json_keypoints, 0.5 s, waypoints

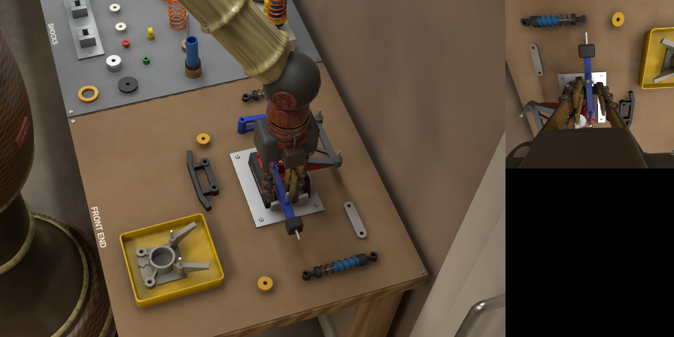R 697 -83 90, 0 0 -100, -90 -44 0, 26. Camera 738 -822 1191, -7 57 -82, 99 15 2
{"arm": {"points": [697.1, -82.9, 209.9, 717.3, -72.4, 89.9, 676.0, -92.7, 90.0]}}

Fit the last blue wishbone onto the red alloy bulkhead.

{"arm": {"points": [688.4, -47.8, 279.0, 705.4, -32.3, 159.0, 670.2, -62.0, 159.0]}}
